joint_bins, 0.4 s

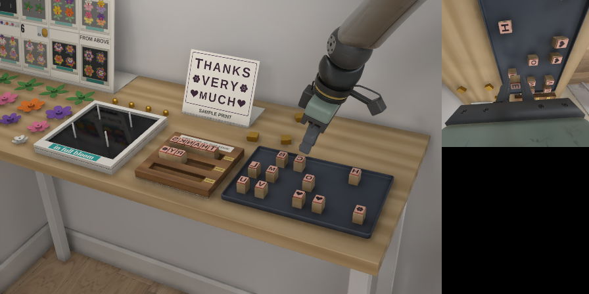R joints 17 27 -12 114 30 27 -53, 514 -208 77, 29 0 -96, -1 100 0, 21. Torso joints 471. Base. Camera 204 720 705, 40 -74 -55, -89 -45 -4

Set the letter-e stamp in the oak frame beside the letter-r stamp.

100 155 120 80 117 146 170 0 128 128 128 128
